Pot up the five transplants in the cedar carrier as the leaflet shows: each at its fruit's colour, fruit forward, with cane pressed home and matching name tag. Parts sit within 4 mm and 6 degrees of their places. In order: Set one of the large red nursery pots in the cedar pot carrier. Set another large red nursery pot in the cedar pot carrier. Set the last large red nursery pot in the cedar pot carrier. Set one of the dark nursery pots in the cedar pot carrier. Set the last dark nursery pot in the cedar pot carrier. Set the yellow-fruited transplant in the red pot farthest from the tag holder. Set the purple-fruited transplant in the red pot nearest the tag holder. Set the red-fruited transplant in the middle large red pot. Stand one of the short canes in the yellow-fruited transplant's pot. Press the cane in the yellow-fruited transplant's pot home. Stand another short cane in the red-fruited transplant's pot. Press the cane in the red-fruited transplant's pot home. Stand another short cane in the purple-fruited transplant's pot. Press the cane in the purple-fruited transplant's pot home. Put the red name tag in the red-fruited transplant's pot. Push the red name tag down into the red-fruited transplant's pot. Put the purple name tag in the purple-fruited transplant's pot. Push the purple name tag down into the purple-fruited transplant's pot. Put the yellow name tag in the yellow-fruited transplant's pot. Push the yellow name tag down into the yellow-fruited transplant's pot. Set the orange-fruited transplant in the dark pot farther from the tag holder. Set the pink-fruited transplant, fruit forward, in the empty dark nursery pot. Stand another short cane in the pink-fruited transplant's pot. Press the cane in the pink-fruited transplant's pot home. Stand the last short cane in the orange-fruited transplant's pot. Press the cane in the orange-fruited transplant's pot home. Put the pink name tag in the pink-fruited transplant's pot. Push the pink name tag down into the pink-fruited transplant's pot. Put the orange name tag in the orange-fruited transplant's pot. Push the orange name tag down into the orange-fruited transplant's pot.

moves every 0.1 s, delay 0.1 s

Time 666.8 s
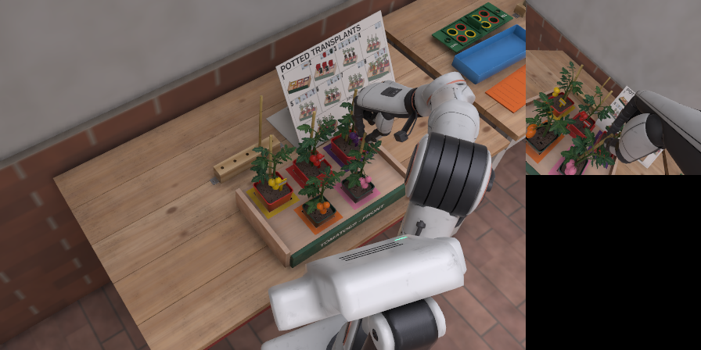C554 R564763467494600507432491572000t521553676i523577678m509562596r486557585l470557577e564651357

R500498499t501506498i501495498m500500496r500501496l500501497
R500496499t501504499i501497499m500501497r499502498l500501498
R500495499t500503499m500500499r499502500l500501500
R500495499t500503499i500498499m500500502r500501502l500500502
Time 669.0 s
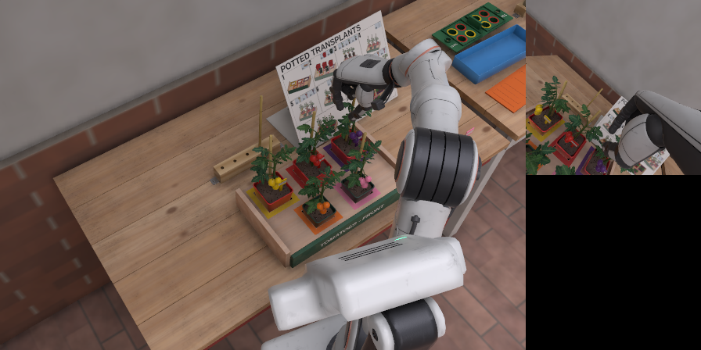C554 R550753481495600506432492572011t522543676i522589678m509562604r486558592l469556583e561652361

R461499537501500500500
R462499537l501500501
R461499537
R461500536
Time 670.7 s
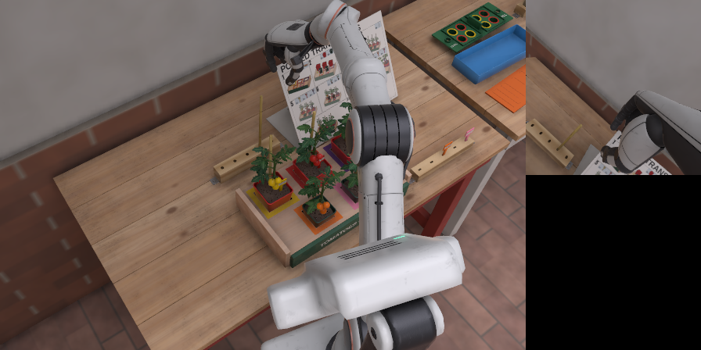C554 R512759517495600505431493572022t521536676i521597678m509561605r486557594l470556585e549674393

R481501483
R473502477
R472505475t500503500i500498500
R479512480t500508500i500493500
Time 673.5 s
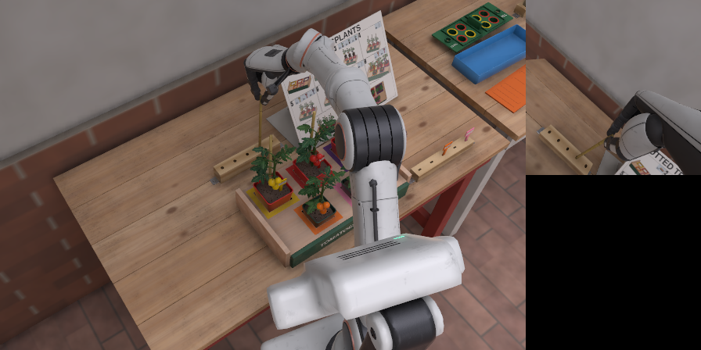C554 R499769505496600505431493572000t521555677i524578679m509561592r486558582l469559574e544669387

R501467497
R502463495m500502498r499502498
R505455492
R508451488
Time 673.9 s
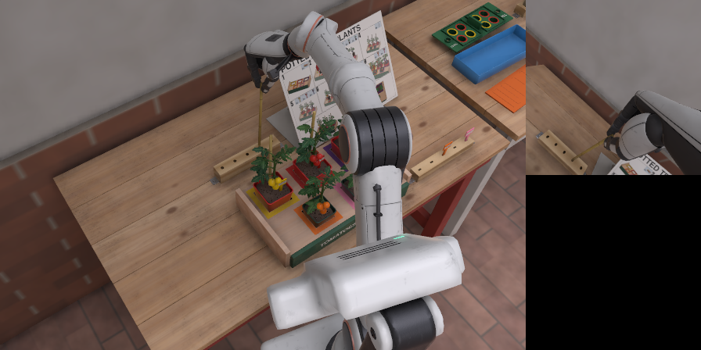C554 R499755504495600505431493572000t521555677i524578679m509563590r486560580l469559572e544665383

R509450486
R509450486
R510450486
R510450486499500500500
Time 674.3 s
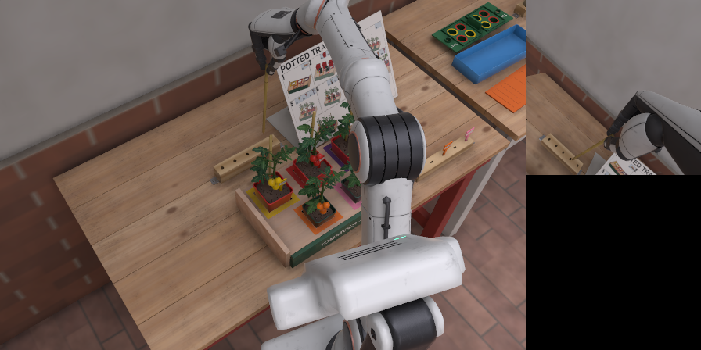C554 R503733499495600506431492572000t521555677i524578679m509564589r486560579l469559572e547659374

R509450486
R509450486
R509449486
R510450484
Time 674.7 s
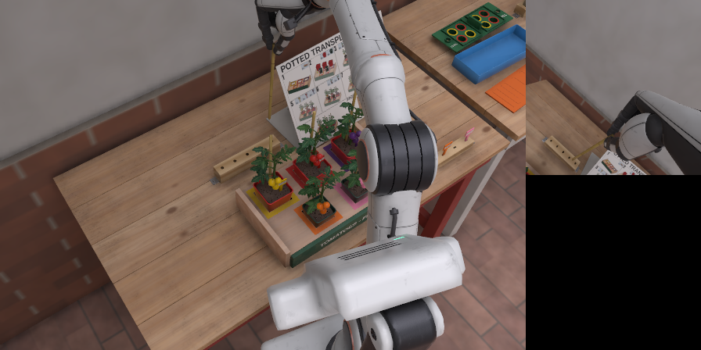C554 R507711493495600506432492573000t521555677i524578679m509564589r486560579l469559572e548655367

R513454479
R517461473
R523472466t503514496r500501500
R527485460
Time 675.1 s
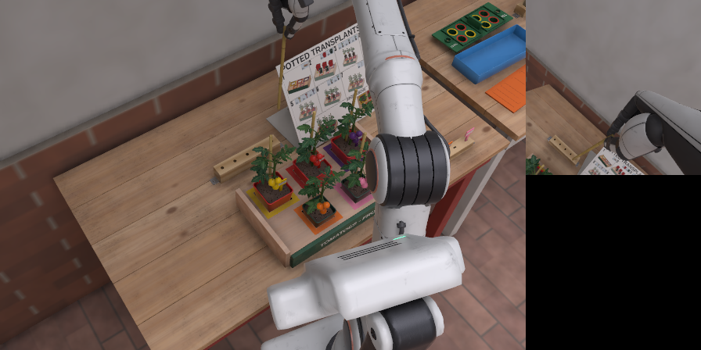C554 R513693483495600506432492572000t521555677i524578679m509564589r486560579l469559572e550652359

R529496457
R528504456
R527513458
R527519459
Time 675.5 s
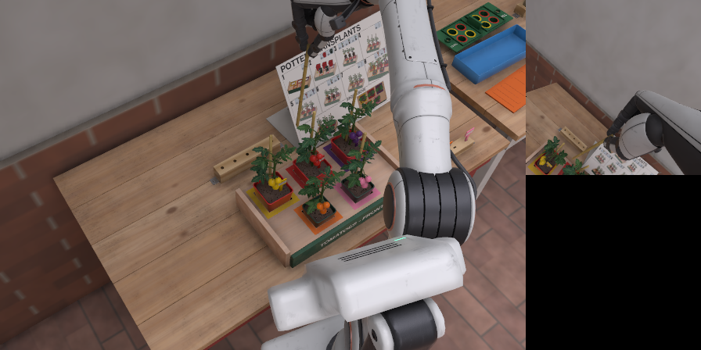C554 R525692465495600507432491573000t522555677i524578679m509564589r486561580l469559572e553647341

R525524462
R523525466
R518521474
R512516482
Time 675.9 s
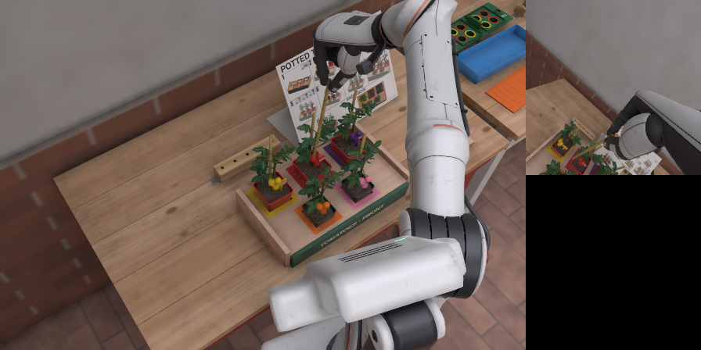C554 R535702450494600507432491573000t522555677i524578679m509564589r486561580l469559572e552646324

R506509491
hold
hold
hold
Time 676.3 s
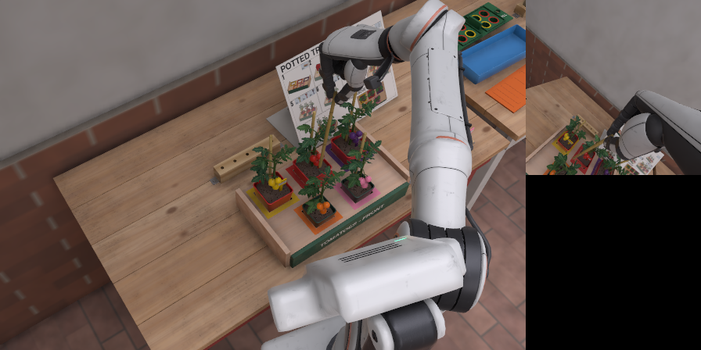C554 R538705446495600506432492572000t522555677i524578679m509564589r486561580l469559572e552646320

hold
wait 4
R501500500
hold
hold
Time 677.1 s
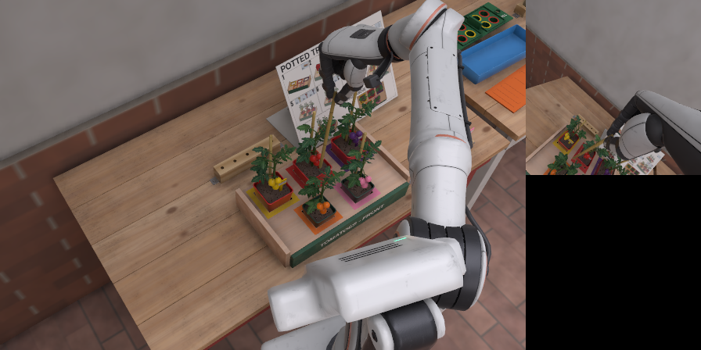C554 R538705447495600505431493572000t522555677i524578679m509564589r486561580l469559572e552646321

hold
R495510496502500498500
R491522493504500496500
R493533494t504514496
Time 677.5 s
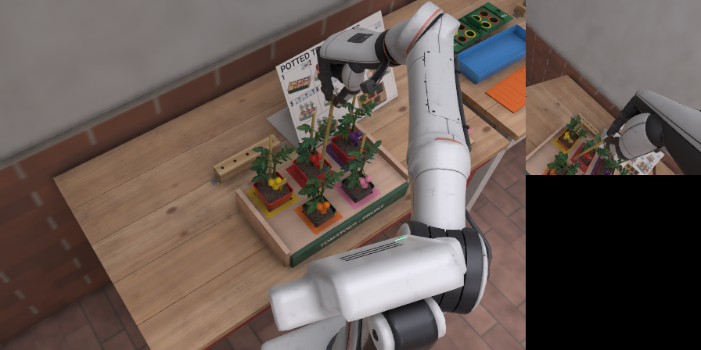C554 R536708446497600507431493572000t522555677i524578679m509564589r486561580l469559572e552646320

R498540498501500499500
R501546500
R501546500
R500544500
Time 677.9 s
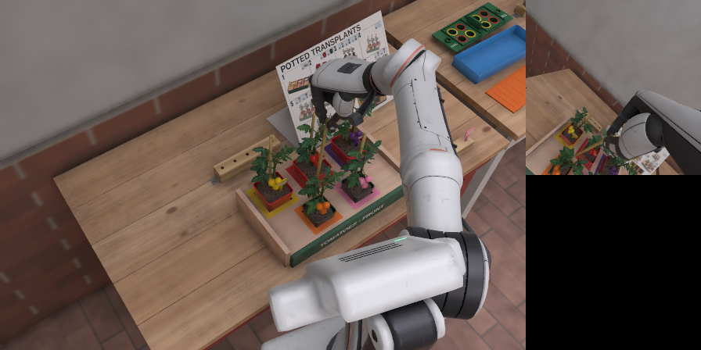C554 R535724445499600508431493572000t523554677i524578679m509564589r486561580l469559572e552646318

R500542500
R501534499
R501524499
R501512499
